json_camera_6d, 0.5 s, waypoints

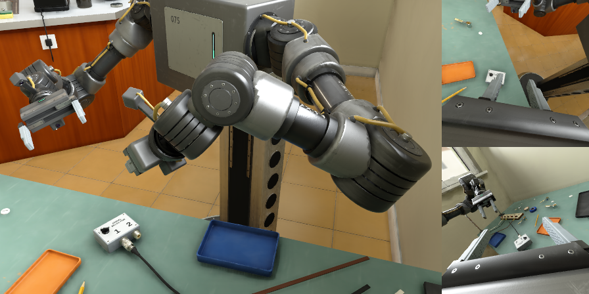R -359 -36 804, 49 52 -70, -84 49 -22, 110. L -138 22 682, -46 25 85, 74 -42 52, 51. Base. Camera 1397, 0 -85 -53
{"right": {"position": [-0.359, -0.036, 0.804], "rotation": [-0.226, -0.699, -0.679, -0.843, 0.489, -0.224], "gripper": 0.110}, "left": {"position": [-0.138, 0.022, 0.682], "rotation": [-0.491, -0.871, -0.006, 0.741, -0.422, 0.522], "gripper": 0.051}, "base": [0.000, 0.000, 0.000]}

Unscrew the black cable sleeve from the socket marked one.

{"right": {"position": [-0.294, 0.010, 0.795], "rotation": [0.106, -0.549, -0.829, -0.736, 0.517, -0.437], "gripper": 0.110}, "left": {"position": [-0.153, 0.086, 0.685], "rotation": [-0.588, -0.786, 0.190, 0.716, -0.397, 0.574], "gripper": 0.040}, "base": [0.000, 0.000, 0.000]}
